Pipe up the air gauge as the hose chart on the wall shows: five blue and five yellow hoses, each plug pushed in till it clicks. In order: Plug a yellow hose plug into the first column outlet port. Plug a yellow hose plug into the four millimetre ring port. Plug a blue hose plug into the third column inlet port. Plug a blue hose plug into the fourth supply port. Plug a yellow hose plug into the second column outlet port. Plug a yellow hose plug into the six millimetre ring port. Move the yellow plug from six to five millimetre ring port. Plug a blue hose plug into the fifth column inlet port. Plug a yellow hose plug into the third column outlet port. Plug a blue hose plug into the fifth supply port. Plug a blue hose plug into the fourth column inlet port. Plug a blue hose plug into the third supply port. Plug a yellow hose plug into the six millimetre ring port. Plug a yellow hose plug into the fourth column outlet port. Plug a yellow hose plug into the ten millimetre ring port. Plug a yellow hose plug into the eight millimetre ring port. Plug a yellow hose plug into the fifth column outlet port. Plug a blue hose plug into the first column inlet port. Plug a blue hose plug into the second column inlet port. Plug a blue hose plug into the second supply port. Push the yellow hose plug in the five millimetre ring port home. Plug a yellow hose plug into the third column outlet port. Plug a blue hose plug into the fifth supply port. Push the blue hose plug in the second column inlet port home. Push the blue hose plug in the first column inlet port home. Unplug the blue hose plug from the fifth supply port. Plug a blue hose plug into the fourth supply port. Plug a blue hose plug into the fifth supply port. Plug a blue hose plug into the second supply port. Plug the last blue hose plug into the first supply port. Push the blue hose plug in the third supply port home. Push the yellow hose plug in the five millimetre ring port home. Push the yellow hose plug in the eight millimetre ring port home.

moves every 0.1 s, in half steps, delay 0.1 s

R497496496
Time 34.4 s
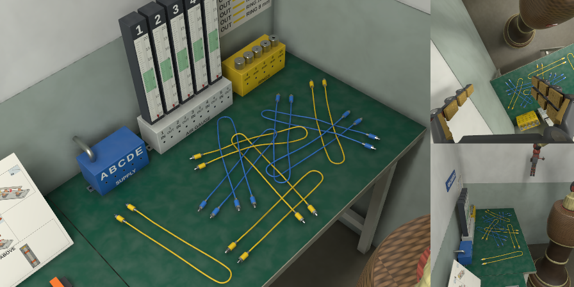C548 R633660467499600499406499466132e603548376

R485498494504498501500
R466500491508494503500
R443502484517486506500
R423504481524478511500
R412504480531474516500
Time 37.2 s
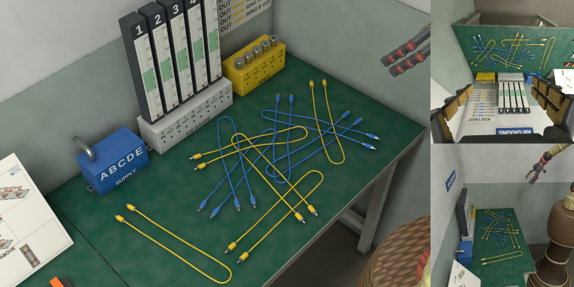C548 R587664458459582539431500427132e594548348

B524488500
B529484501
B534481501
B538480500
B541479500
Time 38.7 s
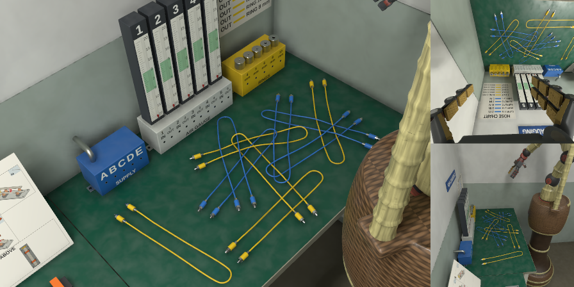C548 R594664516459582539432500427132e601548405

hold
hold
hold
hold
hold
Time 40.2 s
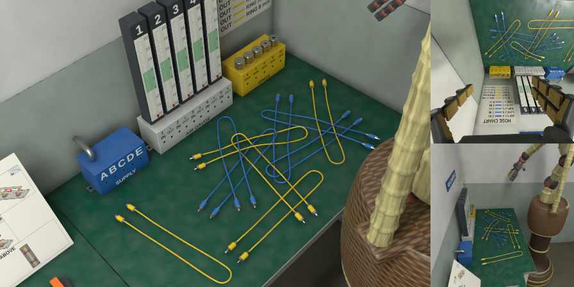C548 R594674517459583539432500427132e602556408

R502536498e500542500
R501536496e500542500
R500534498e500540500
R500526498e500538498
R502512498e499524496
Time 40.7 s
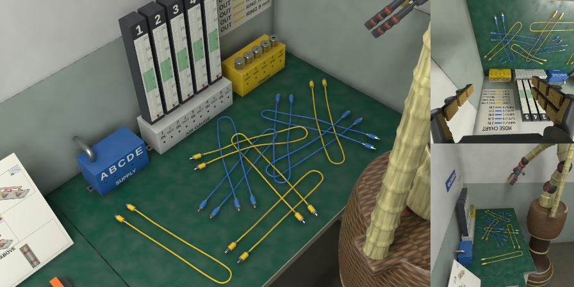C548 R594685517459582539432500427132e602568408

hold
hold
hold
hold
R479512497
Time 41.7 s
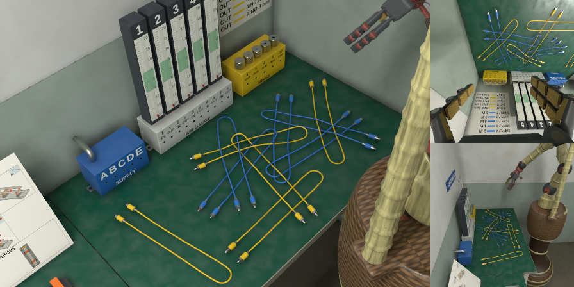C548 R580695516459584536434500424127e602572410

R403556485495476493460
R403556485495474491460
R403556485493474491460
R405556485493472491460
R405554487495470491460
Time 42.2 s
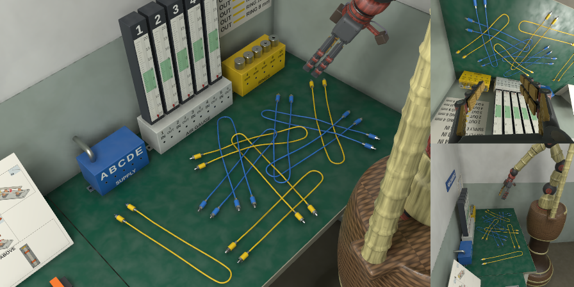C548 R553712513461590522452500412083e596575427

R405554487494470489460
R407554487496470488467
R407554487496470488500
R407554487498470488500
R407554487498470488500
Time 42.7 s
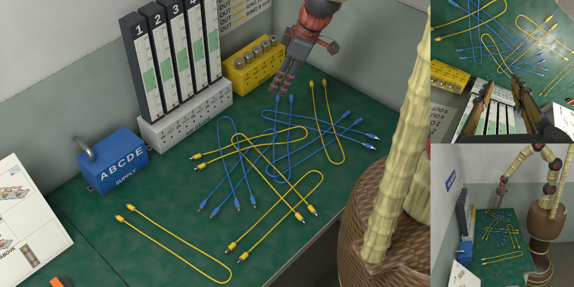C548 R527728511469595507478500402038e580582445

R408552489498470488500
R408552489500470488500
R408554489500472488500
R408554489501474490500
R407556487503474490500
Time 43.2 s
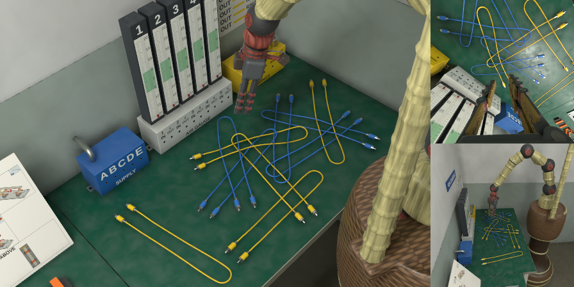C548 R501743508481598498505499400032e558595457

R405554487503474490500
R405556487503476492500
R406556491505478493500
R416556490503482494500
R428552492503486495500
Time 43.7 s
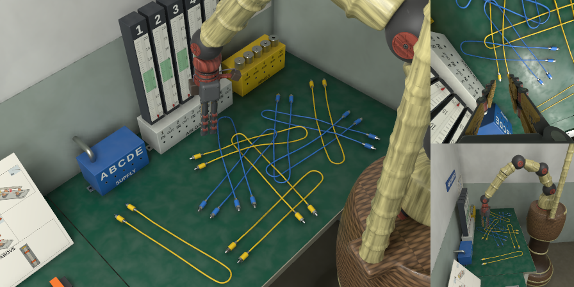C548 R475760506493600497528499404032e535613461

R452546493
R475536495
R494518499
R502504500
hold
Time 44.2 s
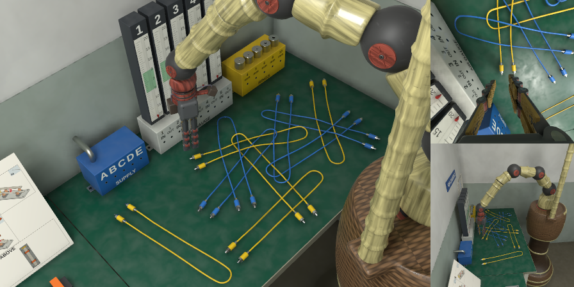C548 R463772504496600498534499406032e525626461

hold
hold
hold
hold
R504494501
hold
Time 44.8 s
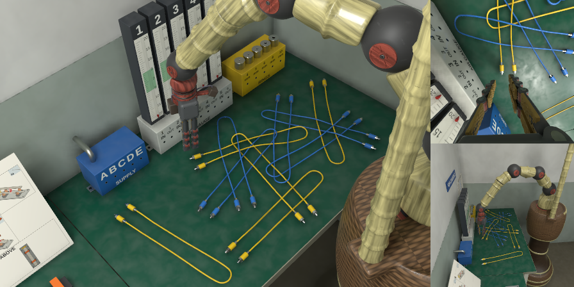C548 R463772505495600498534500406032e525626461

hold
hold
R510512503500500500494
R521530507
R529544508
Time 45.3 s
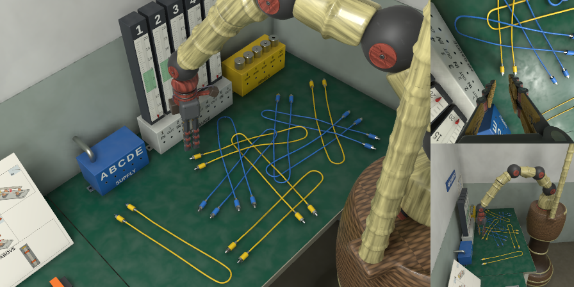C548 R464774505496600498534500406032e525627462

R530548510
R527550508
R521548505
R512540502
R504526499
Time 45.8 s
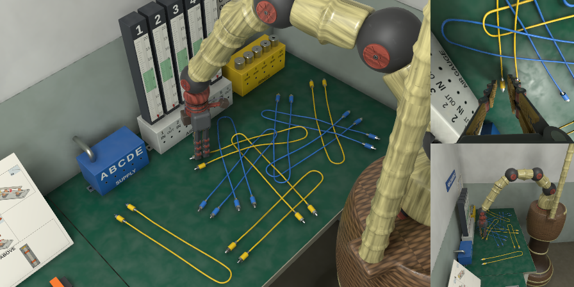C548 R471787508496600498534499406026e525635467

R504512497
R502500498500498502500
hold
R504496499500500500474
hold
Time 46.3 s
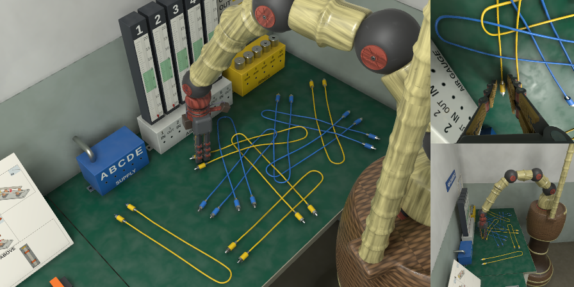C548 R471790508495600498535500406026e524638467

hold
hold
hold
R502496498
hold
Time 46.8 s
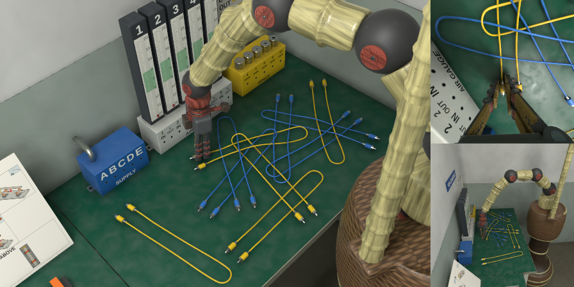C548 R471790508495600498535500406013e524638468

hold
hold
hold
hold
hold
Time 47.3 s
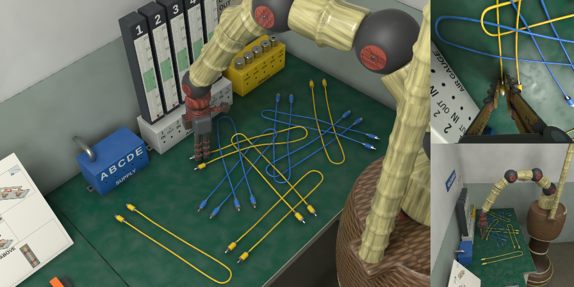C548 R471791508495600498535500406012e524638467

hold
hold
hold
R500472498
R495450497
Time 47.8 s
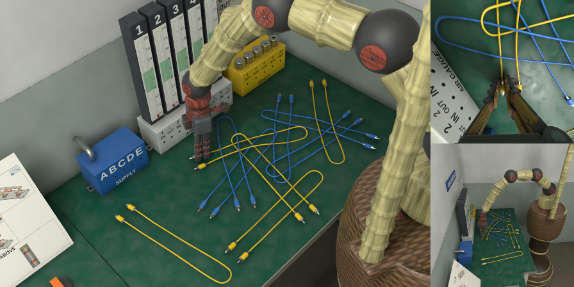C548 R471790508495600498535499406012e524638467

R491442495500506500500
R493456493500516500500
R489468495500532500500
R491478495500550500500
R489484495500564500500
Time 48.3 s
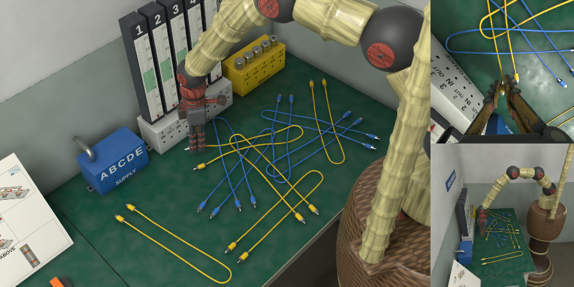C548 R468779507495600499517500402012e526630464

R489486493498572502500
R489490491498574502500
R489494491500574500500
R487498494500568500500
R485498496500560502500
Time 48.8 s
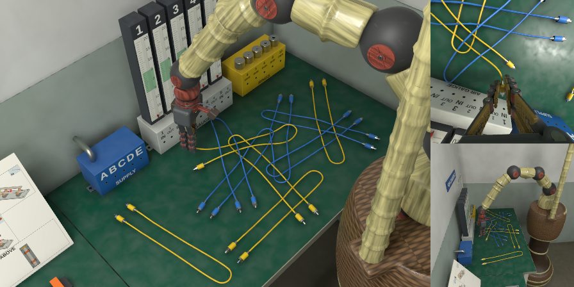C548 R464778505495600502452500412012e524629462

R482498501500546502500
R478500505500530500500
R477504511500514500500
R480508515
R488504512500502502500
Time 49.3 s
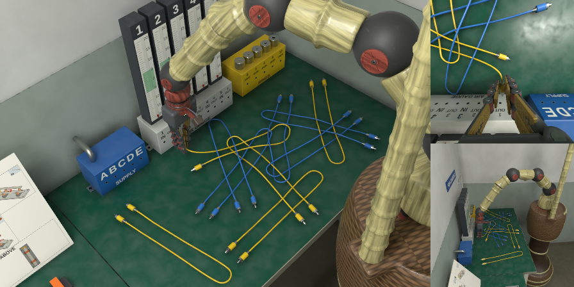C548 R458779507497600504428500430012e521633461

R495498507
hold
hold
hold
hold
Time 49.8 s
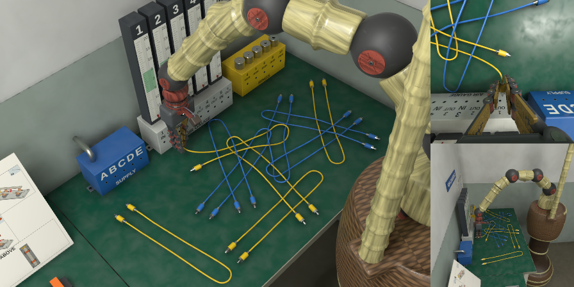C548 R457780508496600504428500431012e520635462

hold
hold
hold
hold
hold
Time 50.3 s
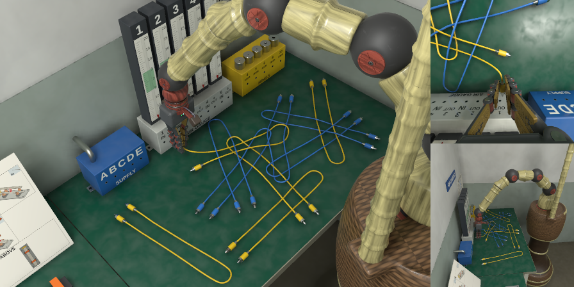C548 R457780508496600504428500431012e520635462

hold
hold
hold
R502502512500500498500
R499504522
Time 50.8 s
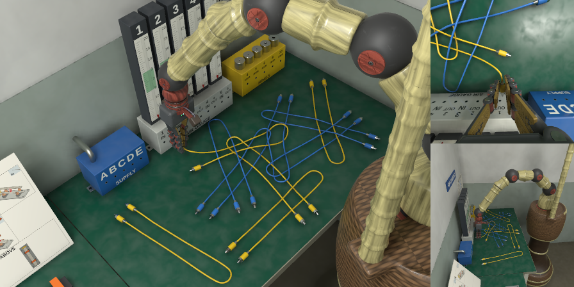C548 R457780509496600504428500431012e520635462

R497502521
R495498511
R493496507
R491492509
R491494511
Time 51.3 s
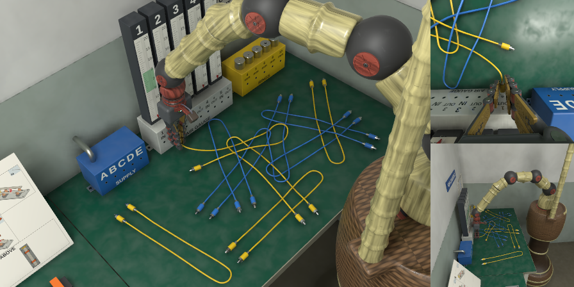C548 R455781513497600503428500431012e519639465

R488492514
R486492516
R482490519
R484490518
R490492514
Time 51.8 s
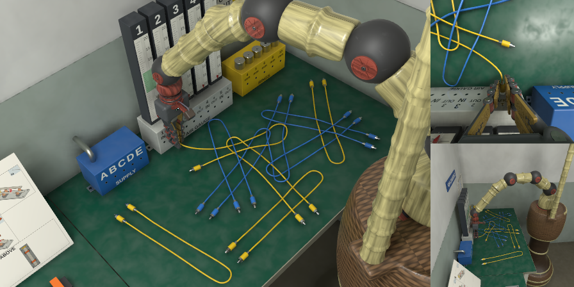C548 R453781515498600502428500431012e518642466

R499494504
R504496497
R505496495
hold
hold
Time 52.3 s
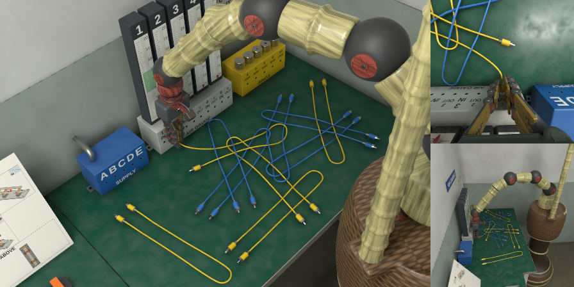C548 R453781515497600504428500431012e519641465

hold
hold
hold
hold
hold
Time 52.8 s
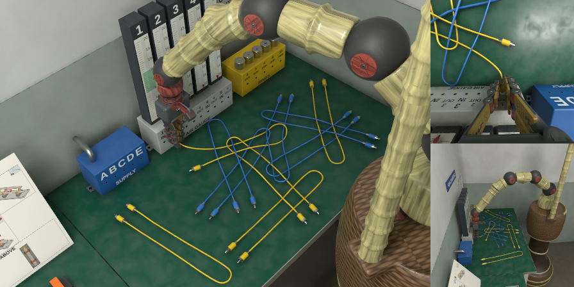C548 R453781515497600504428500431012e519641465

R506494497500500500510
R506494497500500500506
hold
hold
hold
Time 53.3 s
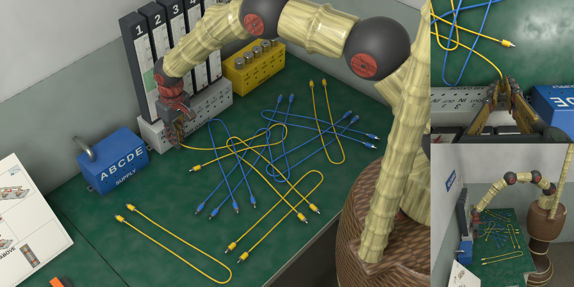C548 R454781515497600504428500431018e519640465

hold
hold
hold
hold
hold
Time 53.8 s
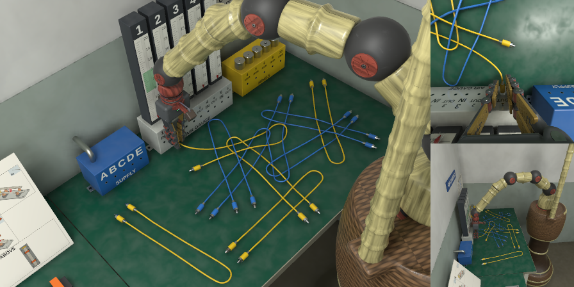C548 R454781515497600504428500431018e519641465

hold
hold
hold
hold
hold
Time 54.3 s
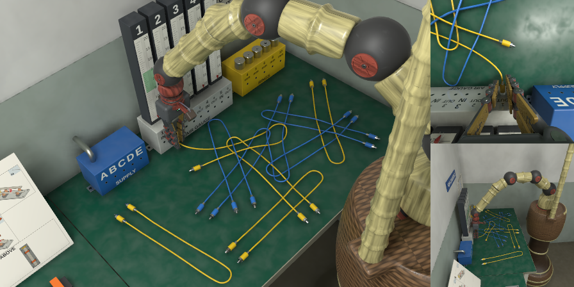C548 R454781515497600504428500431018e519640465

hold
hold
hold
hold
hold
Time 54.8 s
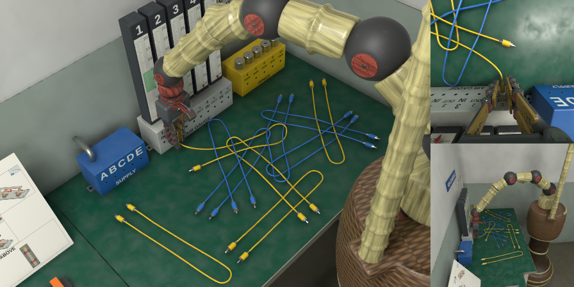C548 R454781515497600504428500431018e519640465

hold
hold
hold
hold
hold
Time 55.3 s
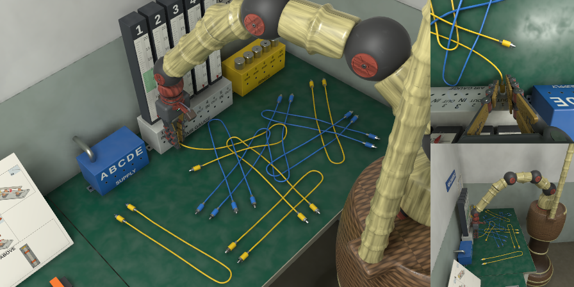C548 R454781515497600504428500431018e519640465

hold
hold
hold
hold
hold
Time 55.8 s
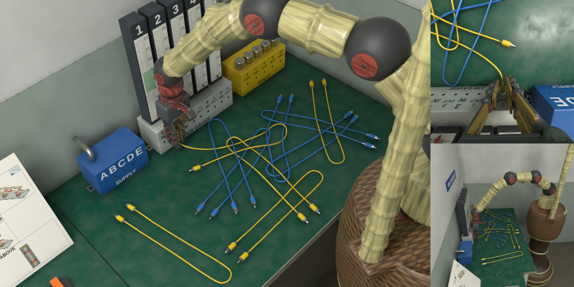C548 R454781515497600504428500431018e519640465

hold
hold
hold
hold
hold
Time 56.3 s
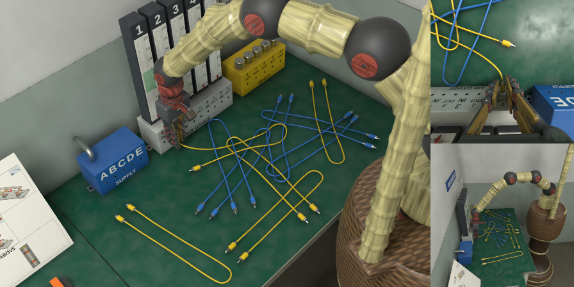C548 R454781515497600504428500431018e519640465

hold
hold
hold
hold
hold
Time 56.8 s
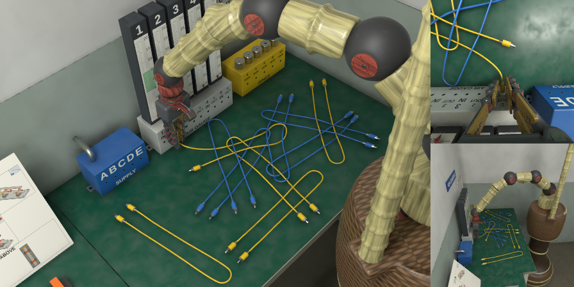C548 R454781515497600504428500431018e519640465

hold
hold
hold
hold
hold
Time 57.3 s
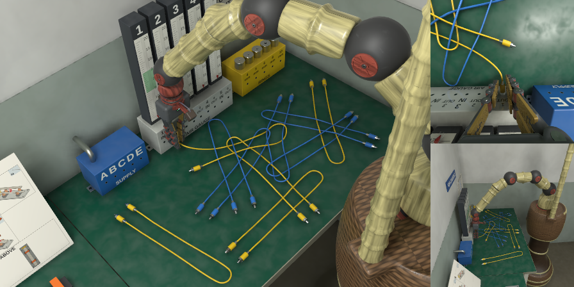C548 R454781515497600504428500431018e519640465

hold
hold
hold
hold
hold
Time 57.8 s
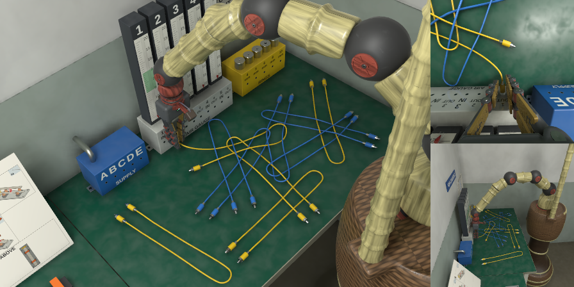C548 R454781515497600504428500431018e519640465

hold
hold
R503470495
R505446493500500500514
R507438489500492500500
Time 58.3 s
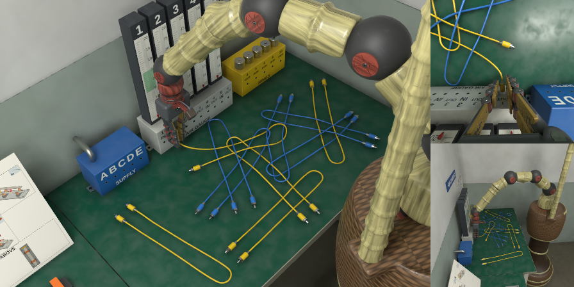C548 R454778514497600504428500431018e519639465

R512450482500482500500
R513460474500462500500
R515470466500444498500
R519480461500432498500
R521488461500426500500
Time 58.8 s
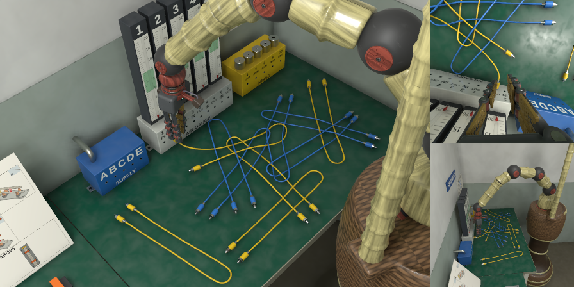C548 R456767508496600503455501411029e523627461

R521492461500424500500
R520496459500424500500
R522502458498428498500
R521508461500434498500
R517516465500446500500
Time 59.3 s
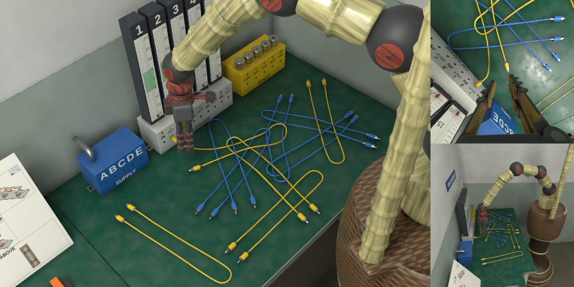C548 R461767497495600499522500403032e525622457

R513522474500462500500
R510532484500480500500
R507536491
R505524495
hold
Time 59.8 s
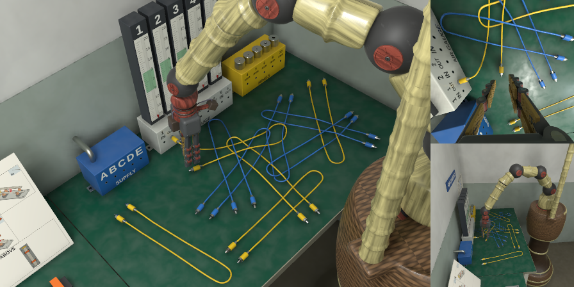C548 R464776492496600498545500411032e523625456

hold
hold
hold
R502498500
hold
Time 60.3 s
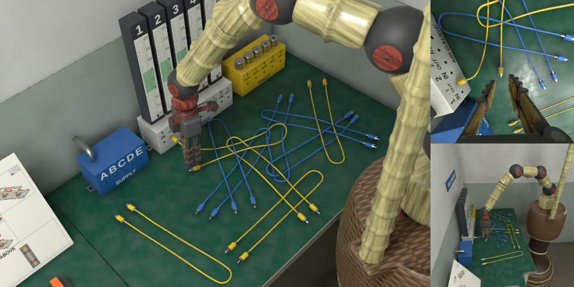C548 R464776492495600498545500411032e523625456

R502498500
hold
hold
hold
hold
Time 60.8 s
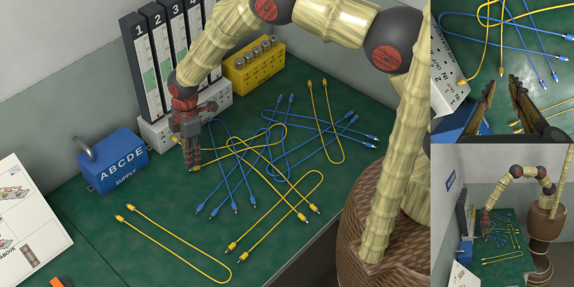C548 R464776492496600498545500411032e523626456

hold
hold
hold
hold
hold
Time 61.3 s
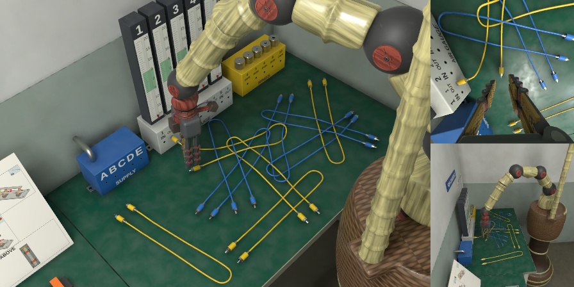C548 R464776492496600498545500411032e523626456

hold
hold
hold
hold
hold
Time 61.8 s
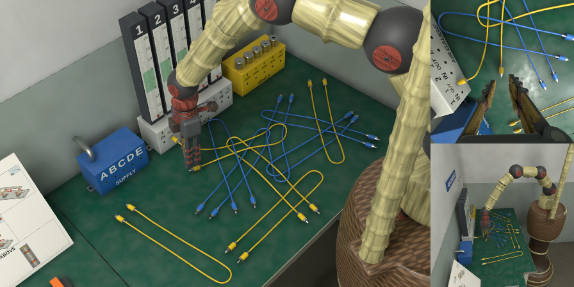C548 R464776492496600498545500411032e523626456

hold
hold
hold
hold
hold
